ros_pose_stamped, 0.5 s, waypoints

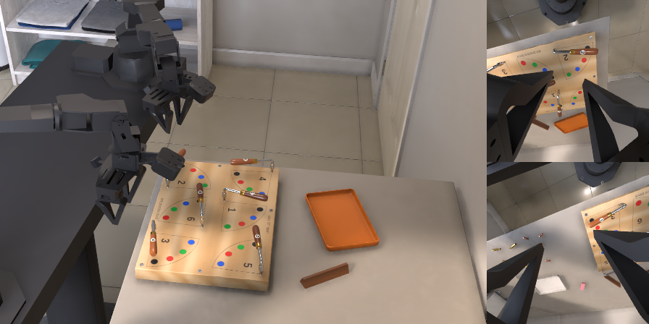R 339 -322 197, -2 -5 -100, -1 100 -5, 66. L 330 14 162, 7 0 -100, 35 94 3, 40. Camera 742 -1190 1034, -16 78 -61, 97 22 3
right_pose: {position: {x: 0.3385, y: -0.3217, z: 0.1967}, orientation: {x: 0.007, y: -1.000, z: 0.027, w: 0.008}}
right_gripper: {position: 0.0660}
left_pose: {position: {x: 0.3303, y: 0.0140, z: 0.1625}, orientation: {x: 0.180, y: 0.983, z: 0.007, w: 0.034}}
left_gripper: {position: 0.0400}

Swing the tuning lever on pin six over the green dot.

right_pose: {position: {x: 0.3386, y: -0.3218, z: 0.1967}, orientation: {x: 0.007, y: -1.000, z: 0.028, w: 0.008}}
left_pose: {position: {x: 0.3959, y: -0.0479, z: 0.0725}, orientation: {x: 0.514, y: 0.845, z: -0.052, w: 0.136}}
left_gripper: {position: 0.0401}
